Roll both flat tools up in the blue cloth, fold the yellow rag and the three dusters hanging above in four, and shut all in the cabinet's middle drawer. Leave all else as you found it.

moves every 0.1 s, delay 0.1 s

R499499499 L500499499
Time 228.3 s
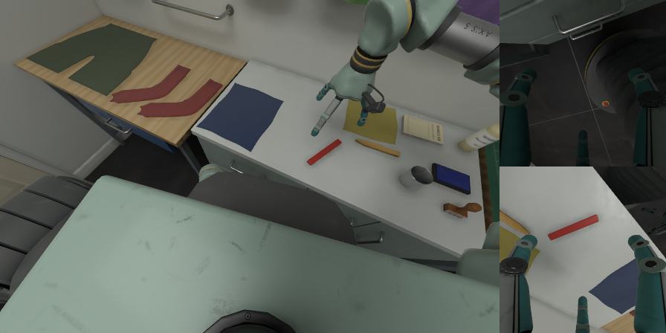C565 R564595336500600500404500526142t500418647i571541647m429541647e618543291 L474687299499600500596501473142t500582647i571459647m429459647e447640235 E516564

E497490
E488466
E476432
E464400
E457380
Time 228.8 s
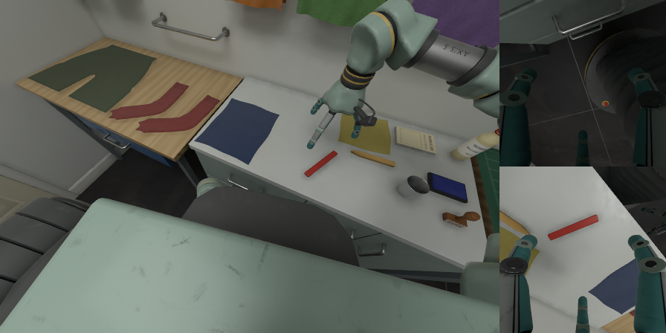C561 R561596336500600500403500524142t500418647i571541647m429541647e616544293 L472688298499600500597501476142t500582647i571459647m429459647e447641233 E513557

E455376
E461391
E472421
R500498499
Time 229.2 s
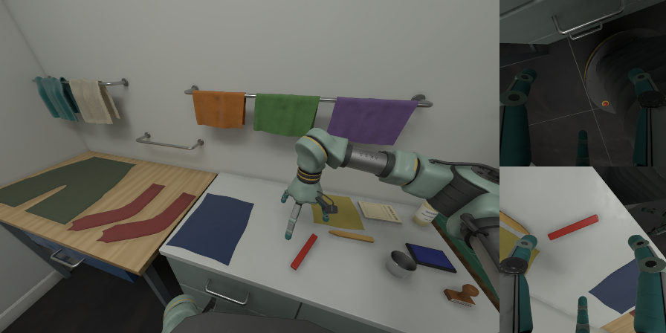C533 R537604338500600500400500508142t500418647i571541647m429541647e598552305 L455696286499600500600501492142t500582647i571459647m429459647e441649218 E502526

hold
hold
hold
hold
